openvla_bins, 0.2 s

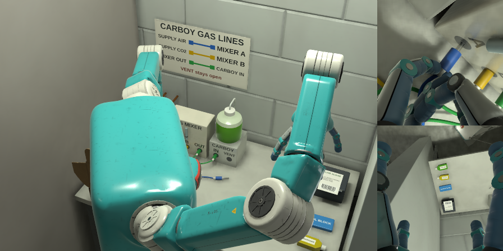R 259 58 1062, 1 78 63, -17 -62 77, 126, tips 0 -73 123, 72 0 123, 0 72 123, -72 0 123. L -80 100 2076, 22 38 90, 35 -89 30, 0, tips 0 -23 79, 8 0 120, 0 7 96, -9 0 120. Base. Camera 1426, -2 -78 -63

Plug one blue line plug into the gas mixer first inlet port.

128 128 128 128 128 128 255 128 128 128 128 128 128 128 128 128 128 128 128 131 124 133 128 128 128 0 128 128 128 128 128 128 128 128 128 128 128 128 128 128 128
